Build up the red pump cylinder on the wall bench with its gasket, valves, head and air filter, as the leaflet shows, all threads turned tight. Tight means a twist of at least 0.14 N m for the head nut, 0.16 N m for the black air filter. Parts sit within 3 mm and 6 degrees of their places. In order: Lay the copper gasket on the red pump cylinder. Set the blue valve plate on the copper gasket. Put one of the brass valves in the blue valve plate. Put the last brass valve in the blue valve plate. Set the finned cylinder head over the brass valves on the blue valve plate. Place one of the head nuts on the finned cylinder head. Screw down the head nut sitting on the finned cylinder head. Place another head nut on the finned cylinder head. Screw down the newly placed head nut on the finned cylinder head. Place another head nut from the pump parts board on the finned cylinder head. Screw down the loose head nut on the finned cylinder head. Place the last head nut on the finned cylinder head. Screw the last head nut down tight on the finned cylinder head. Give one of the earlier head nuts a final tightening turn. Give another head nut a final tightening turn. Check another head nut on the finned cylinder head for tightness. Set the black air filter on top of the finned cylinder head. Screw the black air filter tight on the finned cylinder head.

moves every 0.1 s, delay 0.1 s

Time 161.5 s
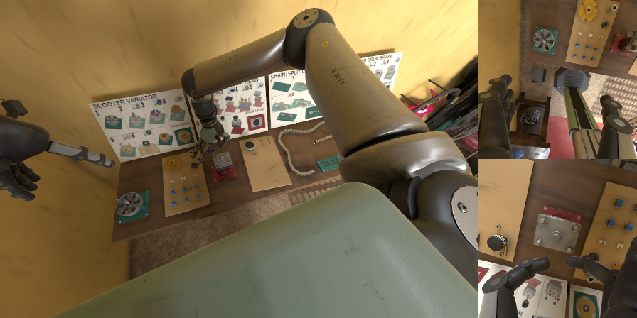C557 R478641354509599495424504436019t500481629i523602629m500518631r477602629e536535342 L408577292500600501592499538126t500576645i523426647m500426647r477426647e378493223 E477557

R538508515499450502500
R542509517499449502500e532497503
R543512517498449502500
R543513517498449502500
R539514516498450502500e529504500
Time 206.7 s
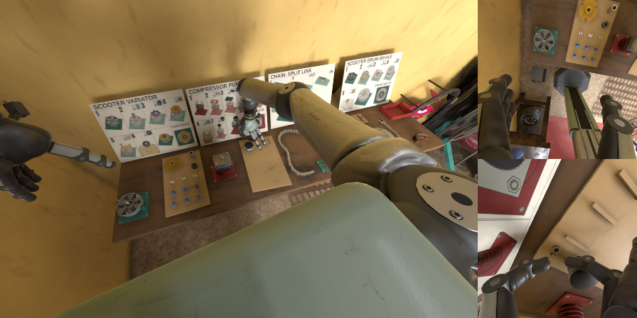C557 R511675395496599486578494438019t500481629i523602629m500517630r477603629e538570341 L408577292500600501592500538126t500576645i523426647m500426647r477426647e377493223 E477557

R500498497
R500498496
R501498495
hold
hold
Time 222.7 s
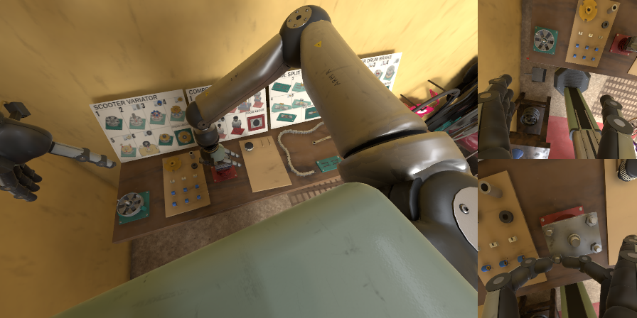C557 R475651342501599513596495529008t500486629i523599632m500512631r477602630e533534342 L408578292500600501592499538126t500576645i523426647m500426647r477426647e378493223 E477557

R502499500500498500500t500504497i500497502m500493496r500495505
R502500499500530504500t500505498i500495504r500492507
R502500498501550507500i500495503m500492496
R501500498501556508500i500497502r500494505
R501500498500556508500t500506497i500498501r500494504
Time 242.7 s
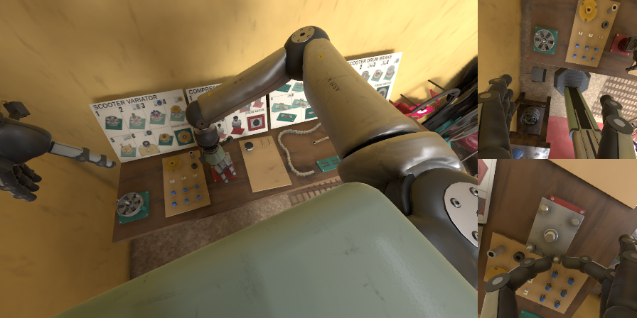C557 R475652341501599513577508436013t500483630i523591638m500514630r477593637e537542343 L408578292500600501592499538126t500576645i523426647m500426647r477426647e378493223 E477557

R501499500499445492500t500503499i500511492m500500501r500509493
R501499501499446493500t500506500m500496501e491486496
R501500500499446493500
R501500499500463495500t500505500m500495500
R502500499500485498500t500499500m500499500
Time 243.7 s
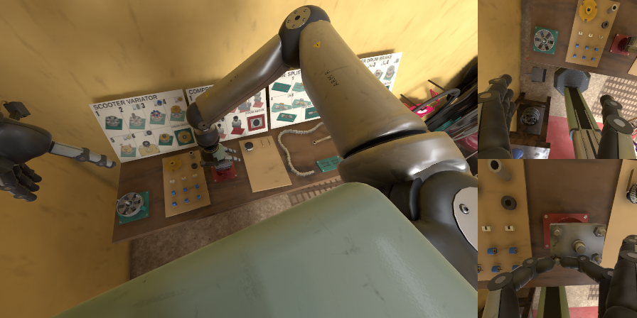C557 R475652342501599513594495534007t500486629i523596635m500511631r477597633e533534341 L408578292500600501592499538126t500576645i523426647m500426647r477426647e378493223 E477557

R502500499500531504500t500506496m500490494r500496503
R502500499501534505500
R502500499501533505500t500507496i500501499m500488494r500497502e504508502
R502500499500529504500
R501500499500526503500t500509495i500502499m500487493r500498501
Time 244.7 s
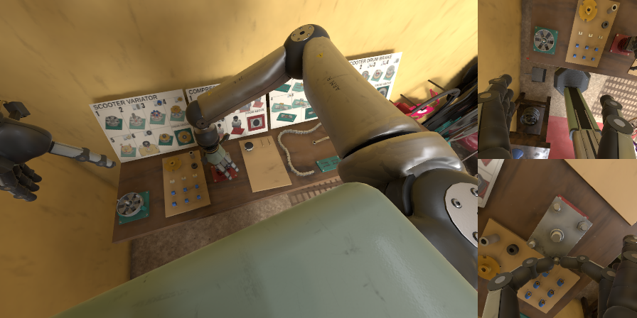C557 R475652341501599513582506443007t500486630i523595636m500511630r477590638e536541343 L408578292500600501592499538126t500576645i523426647m500426647r477426647e377493223 E477557

R501500499500513502500t500512492i500496503r500498502
R501500499500512502500i500495503m500483489
R501500499500511502500
R501500499500511502500t500513491m500482488r500498501
R501500499500511502500t500514490i500497502m500481487r500498501
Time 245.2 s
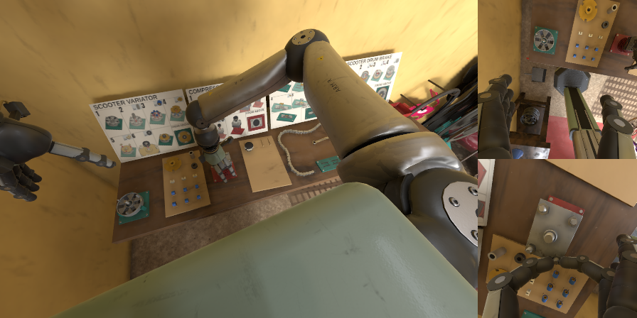C557 R475652341501599513566509425007t500486630i523588640m500511630r477588640e537543344 L408578292500600501592499538126t500576645i523426647m500426647r477426647e377493223 E477557

R501500499500510501500
R501500499500510501500i500497502m500480486r500498501e499501500
R501500499500510502500t500515489i500497501m500479486
R501500499501509502500
R501500499501509501500t500516488i500498501m500478485r500498501
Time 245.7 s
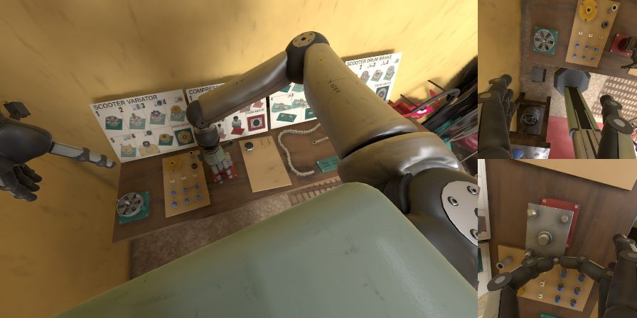C557 R475652341501599513550511414007t500486630i523584642m500511630r477585641e538544344 L408578292500600501592499538126t500576645i523426647m500426647r477426647e378493223 E477557

R501500499500510501500
R501500499500510502500t500517487i500498501m500477483r500497502
R501500499500508501500
R501500499500505501500t500518486i500497501m500476482r500497501
R501500499500503501500
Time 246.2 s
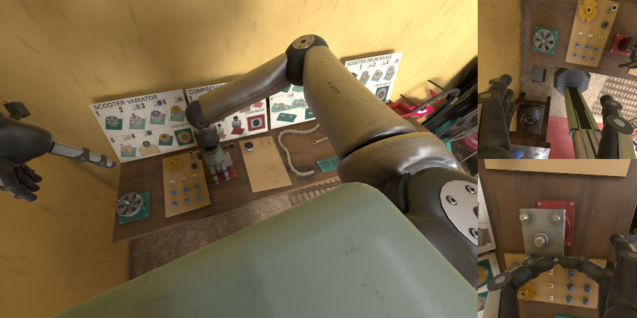C557 R475652341501599513535512407007t500486630i523581643m500511630r477582643e538546344 L408578292500600501592499538126t500576645i523426647m500426647r477426647e377493223 E477557

R501500499500504501500i500498501m500474481r500498501
R501500499500504500500t500519485r500499501
R501500499500503500500
R501500499500503501500i500498501m500474480r500498501
R501500499500504501500
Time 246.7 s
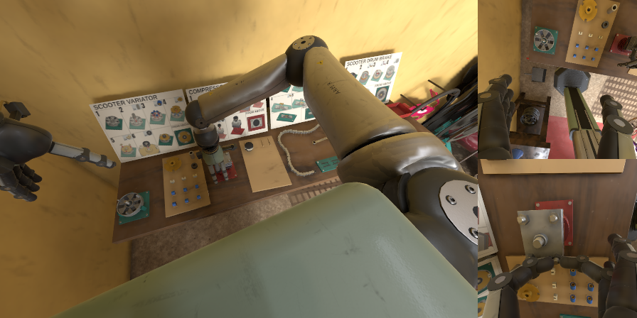C557 R475652341502599513531512406007t500486630i523580644m500511630r477580644e538546344 L408578292500600501592499538126t500576645i523426647m500426647r477426647e378493223 E477557

R501500499500504501500
R501500499500504501500
R501500499500504501500
R501500499500504500500
R501500499500504500500
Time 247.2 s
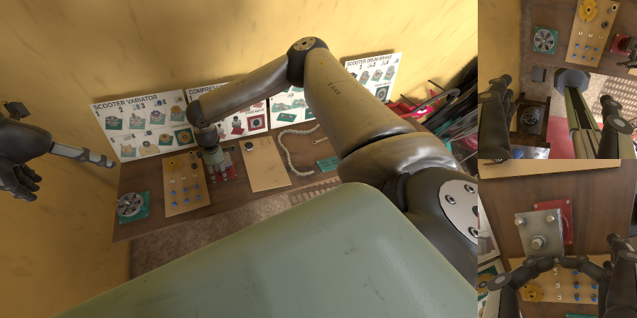C557 R475652341501599513524512404007t500486630i523578645m500511630r477579645e539547344 L408578292500600501592499538126t500576645i523426647m500426647r477426647e377493223 E477557

R501500499500504501500
R501500499500504501500
R501500499500503501500
R501500499500503501500
R501500499500504501500
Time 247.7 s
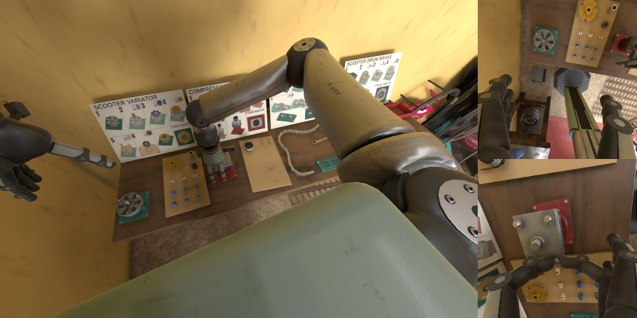C557 R475652341501599513519512403007t500486630i523578645m500511630r477579645e539547344 L408578292500600501592499538126t500576645i523426647m500426647r477426647e377493223 E477557

hold
R501499499500499500500
hold
hold
hold
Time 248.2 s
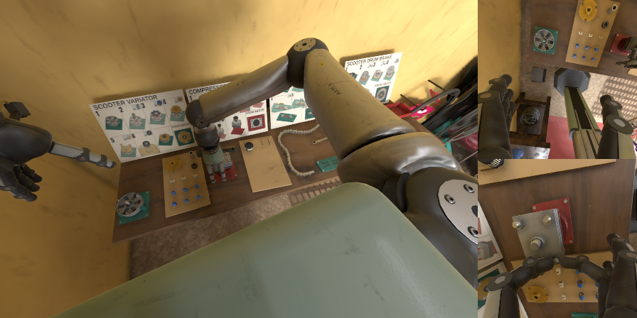C557 R475652341501599513518512402007t500486630i523578645m500511630r477579645e539547344 L408578292500600501592499538126t500576645i523426647m500426647r477426647e377493223 E477557

hold
Rt500514490m500482488
Rt500503498m500495498
Rt500499500m500500501
Rm500501500
Rt500499500m500502500
Rt500498500
Rt500496500m500504500
Rt500494499i500510495m500506500r500510495
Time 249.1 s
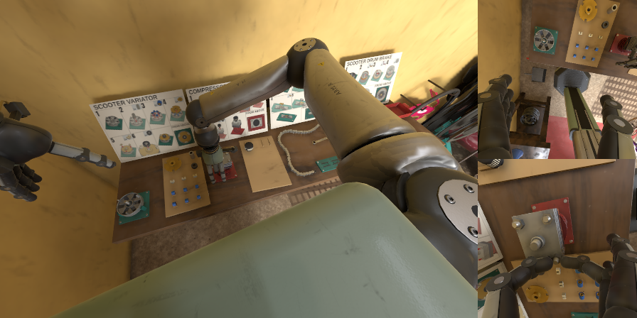C557 R475652341501599513518512402010t500484630i523578645m500512631r477579645e539547344 L408578292500600501592499538126t500576645i523426647m500426647r477426647e378493223 E477557

Rt500496499i500514492m500505500r500514492
Rt500498499i500514492r500517490
Ri500513491r500513491
Ri500510493r500510492
Ri500508494
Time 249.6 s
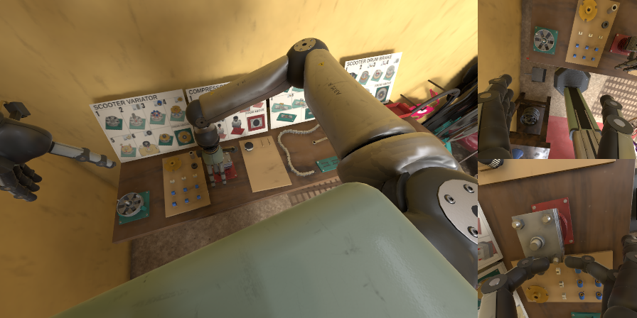C557 R475652341501599513518512402019t500480629i523595635m500517631r477597634e539547344 L408578292500600501592499538126t500576645i523426647m500426647r477426647e377493223 E477557

Rt500501500i500506496r500503498
hold
Rr500504496
R501495499r500504496
R502486500i500502498
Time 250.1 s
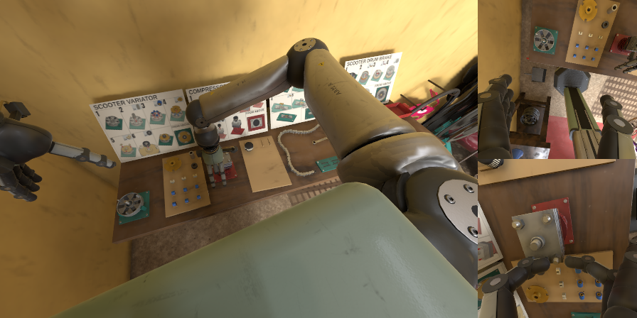C557 R475652341501599513518512402019t500481629i523601631m500517631r477600632e539547344 L408578292500600501592499538126t500576645i523426647m500426647r477426647e377493223 E477557

R505480500500497500500i500502498
R511482501500490500500
R516488504500484501500
R519495505500481501500
R520500505500480501500
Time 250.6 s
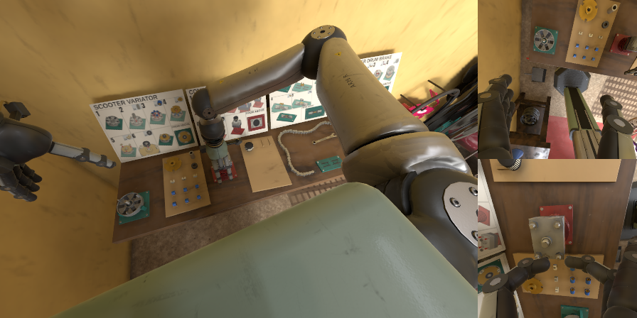C557 R481644343497599513538513408019t500481629i523601631m500517631r477603629e549542345 L408578292500600501592499538126t500576645i523426647m500426647r477426647e377493223 E477557

R519503505500480501500
R518505505500481501500
R515508503500486501500
R511511502499491500500
R505514500500496500500e500505500
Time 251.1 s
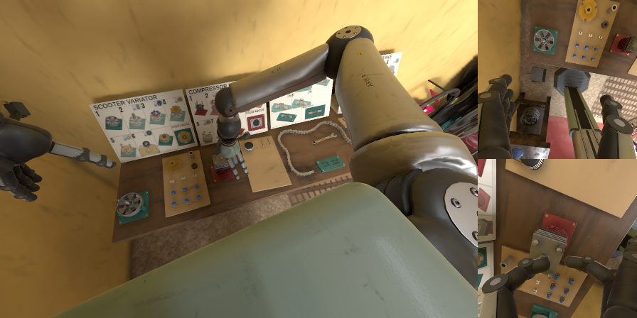C557 R489648345492599511563513423019t500481629i523601631m500517631r477603629e560543345 L408578292500600501592500538126t500576645i523426647m500426647r477426647e377493223 E477557

R502515500t500502500i500502498m500497500
R500508499t500505500m500495500
Rm500495500
R501500499500501500500t500504500m500495500
Rt500503500m500495500
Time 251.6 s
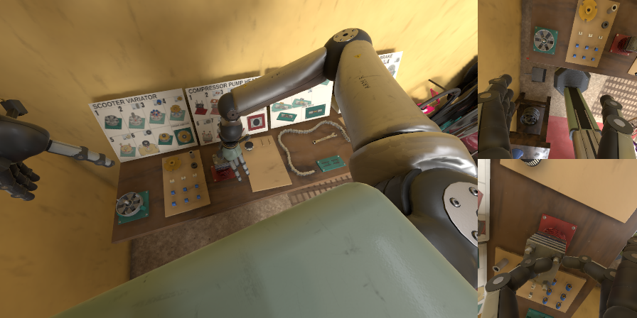C557 R489651345492599511563513424011t500485629i523600631m500513631r477603629e559543345 L408577292500600501592500538126t500576645i523426647m500426647r477426647e378493223 E477557

Rt500498500m500495500
R501499499500501500500t500500499m500498499
Rt500507495i500500499m500488492r500497503
Rt500515491i500498502m500479484r500495504
Rt500518487i500495504m500474478r500494505
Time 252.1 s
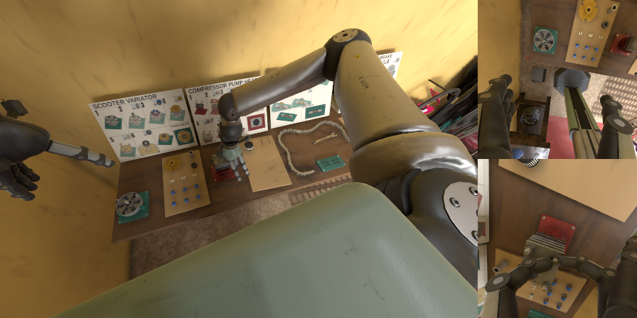C557 R489651345493599511562513423007t500485629i523598633m500510631r477601631e559544345 L408577292500600501592500538126t500576645i523426647m500426647r477426647e378493223 E477557

Rt500518488i500494504r500494505
Rt500519487i500494504m500472478r500494505
R500499500499501501500i500493504r500493505
R500499500499503501500i500493504r500493505
R500500500500505501500i500493504m500471477r500493504
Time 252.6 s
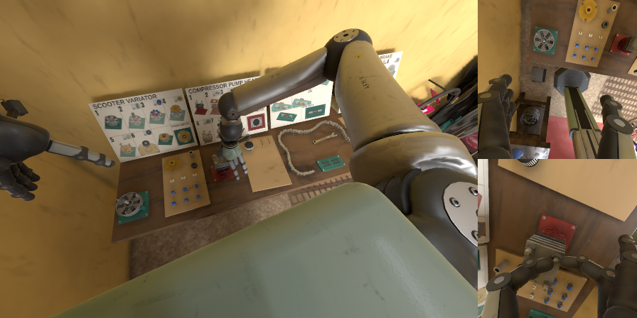C557 R489651345492599510561513421007t500486629i523588640m500511631r477591638e559544345 L408577292500600501592500538126t500576645i523426647m500426647r477426647e378493223 E477557

R500500500500506501500i500493504r500493504
R500500500499507501500i500493504r500493504
R500500500499508501500i500494503r500493504
R500500500500509501500
R500500500500509501500
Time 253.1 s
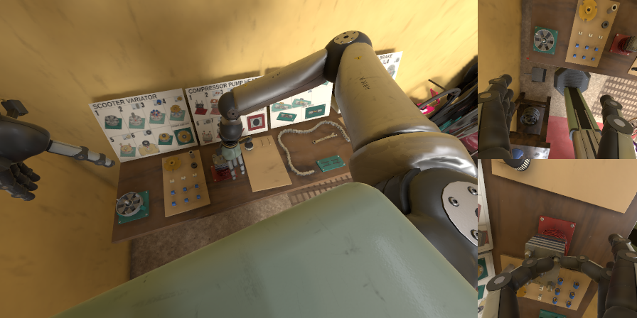C557 R489651346492599510551513415007t500486629i523580644m500511631r477582643e560545345 L408577292500600501592500538126t500576645i523426647m500426647r477426647e378493223 E477557

R500500500499509501500
R500500500499508501500
R500500499499508501500
R500500499499509501500
R500500499499509501500
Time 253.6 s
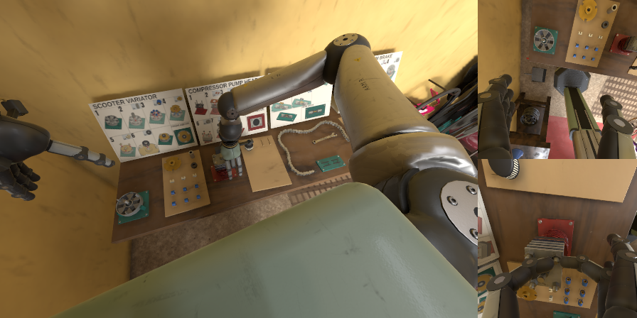C557 R489651345492599510537512408007t500486629i523579645m500511631r477580644e560546345 L408577292500600501592500538126t500576645i523426647m500426647r477426647e378493223 E477557

R500500499500508501500
R500500499500508501500
R500500499499509502500
R500500500499509502500
R500500500499508501500
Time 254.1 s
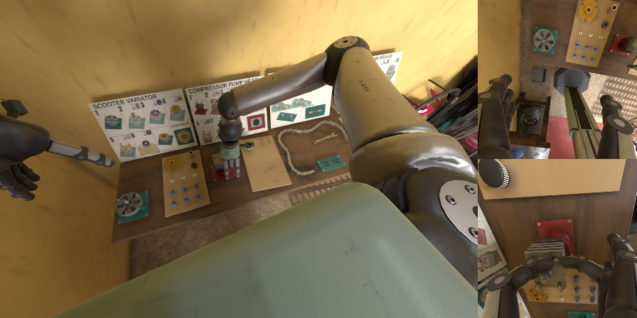C557 R489651345492599510521512403007t500486629i523579645m500511631r477580644e560547345 L408577292500600501592500538126t500576645i523426647m500426647r477426647e378493223 E477557

R500500499500506500500
R500500499500504501500
R501500499500503501500
R501500499500503501500
R500500499500503500500
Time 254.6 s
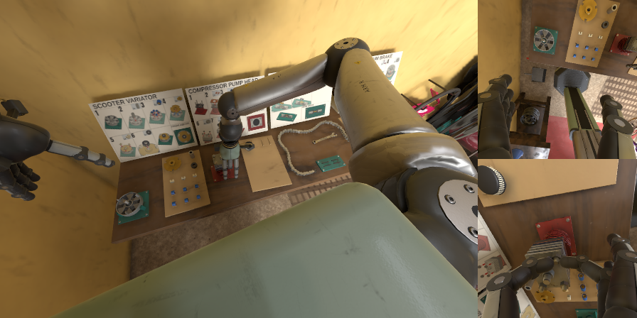C557 R489651345492599510513511401007t500486629i523579645m500511631r477580644e561548345 L408577292500600501592500538126t500576645i523426647m500426647r477426647e378493223 E477557

R500500500500503500500
R500500500499503501500
R500500499499503501500
R501500499500503500500
R500500499500504500500
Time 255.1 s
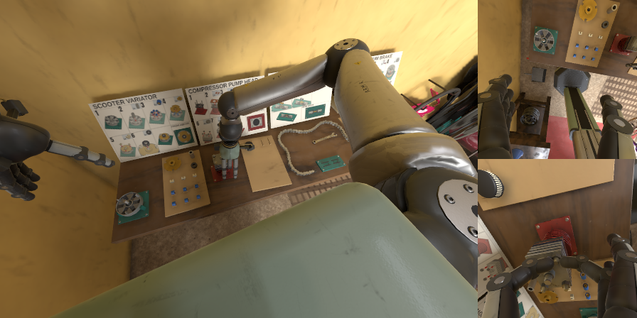C557 R489651345492599510508511401007t500486629i523579645m500511631r477580644e561548345 L408577292500600501592500538126t500576645i523426647m500426647r477426647e377493223 E477557

R500500499500504501500
R501500499500503501500
R501500499500503501500
R500500499500503500500
R500500499500504500500
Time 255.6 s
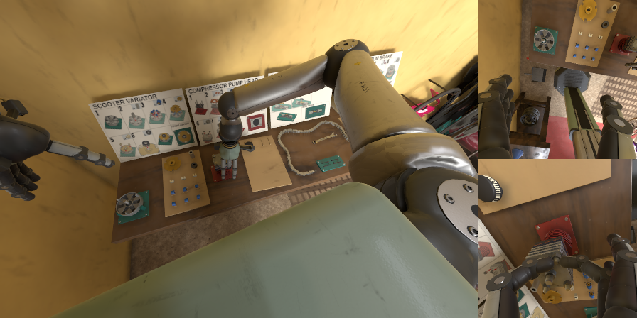C557 R489651345492599510503511401007t500486629i523579645m500510631r477580644e561548345 L408577292500600501592500538126t500576645i523426647m500426647r477426647e378493223 E477557

R500500499500504501500
R500500499499503501500e499498500
R501500499499503501500
R501500499500504500500
R500500499500504500500
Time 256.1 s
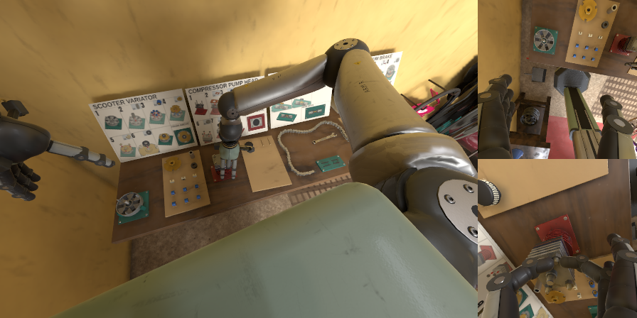C557 R489651345492599510497510401007t500486629i523579645m500510631r477580644e561548345 L408577292500600501592500538126t500576645i523426647m500426647r477426647e377493223 E477557

R500500499500503500500
R500500499500503501500
R501500499500504501500
R501499499500500500500
hold
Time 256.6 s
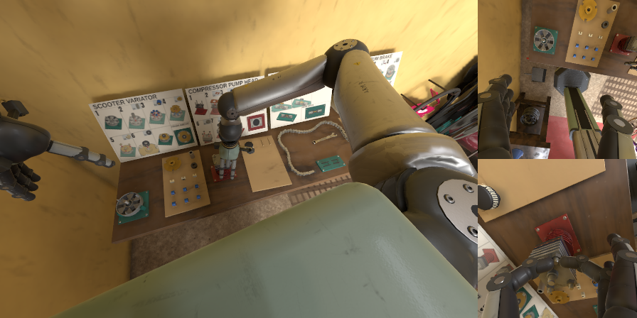C557 R489651345492599510493510401007t500486629i523579645m500510631r477580644e561548345 L408577292500600501592500538126t500576645i523426647m500426647r477426647e377493223 E477557

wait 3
Rt500516489i500499500m500475480r500499500
Rt500507496m500488493
Rt500499500i500501500m500499500r500501500
Ri500501500m500501500r500501500
Rt500499500
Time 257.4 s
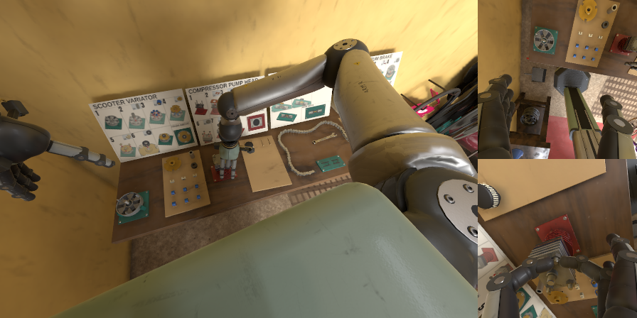C557 R489651345492599510494510401007t500486630i523578645m500510632r477580644e561548345 L408577292500600501592500538126t500576645i523426647m500426647r477426647e378493223 E477557

Rt500499500m500502500
Rt500497500m500503500
Rt500494500i500505497m500507500r500505497
Rt500495500i500514492r500512493
Rt500498499m500504499r500517489
Ri500513491r500515489
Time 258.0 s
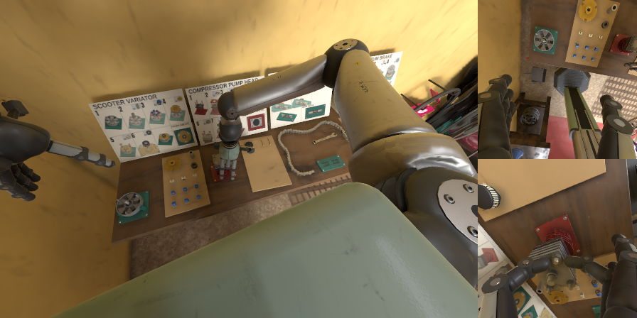C557 R489651345492599510494510401019t500480629i523587640m500517631r477588640e561548345 L408577292500600501592500538126t500576645i523426647m500426647r477426647e378493223 E477557

Ri500512491r500510492
Rr500507495
Ri500506495
Rt500500501
hold
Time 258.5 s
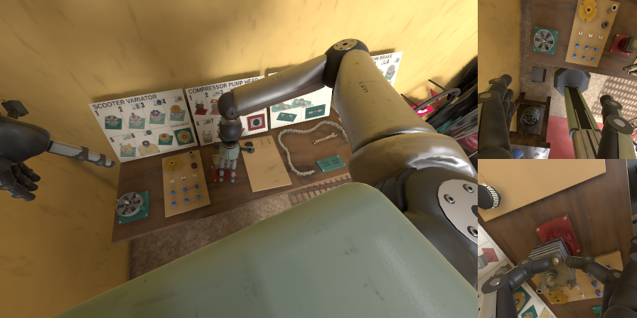C557 R489651345492599510494510401019t500481628i523601630m500517631r477602630e561548345 L408577292500600501592500538126t500576645i523426647m500426647r477426647e378493223 E477557

R500498499i500501499r500501498
R500490499500499500500
R500480499500498500500t500501500r500502498
R497478501498492499500r500504496
R492482503496484498500r500504496
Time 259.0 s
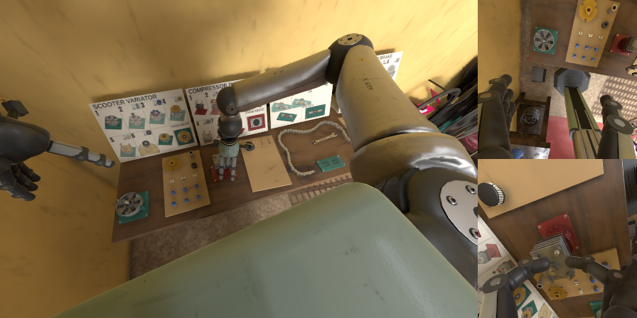C557 R488646345492599510497510401019t500481629i523602629m500517631r477599632e561546345 L408577292500600501592500538126t500576645i523426647m500426647r477426647e378493223 E477557

R485486505494477498500
R481491506493473497500
R479495507493471496500
R479499507494472495500e459492498
R480504506495472495500
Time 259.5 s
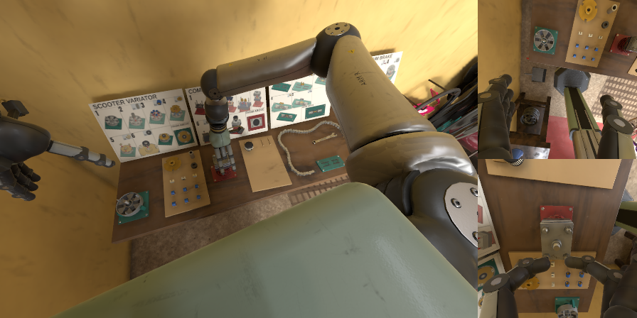C557 R478641349498600494547495412018t500481629i523602629m500517631r477599632e547540344 L408577292500600501592500538126t500576645i523426647m500426647r477426647e378493223 E477557

R482509505496473495500r500504496
R488514503497479495500
R495516502498487497500
R499516500499494499500
R501516499t500501500m500499500r500504496
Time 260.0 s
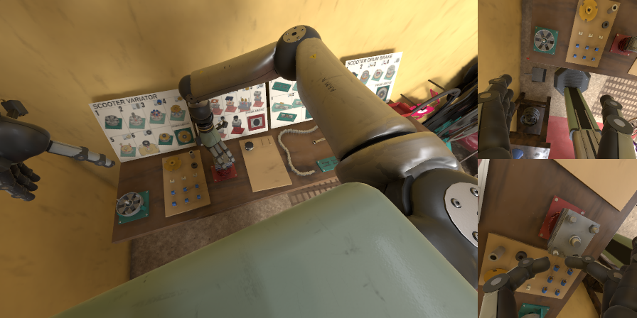C557 R473647351508599489572487432018t500481629i523602629m500517631r477599633e532541342 L408577292500600501592499538126t500576645i523426647m500426647r477426647e378493223 E477557

R502510499t500504500m500495500
R502503499t500505500
R501500499m500495500
R501500499501501500500t500504500m500495500
Rt500501500m500495500
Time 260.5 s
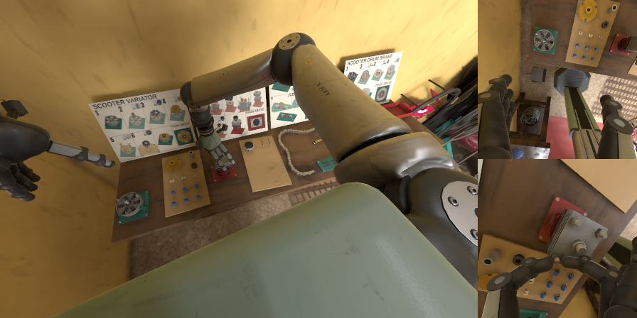C557 R472651351508599489572487432009t500485629i523602629m500512631r477598633e531544342 L408577292500600501592499538126t500576645i523426647m500426647r477426647e378493223 E477557

R501499499500501500500t500498500m500495500
Rt500504497i500499501m500491495r500503497
Rt500512492i500496503m500482487r500501499
Rt500518487i500494505m500474477r500498502
Ri500494505m500473477r500496503
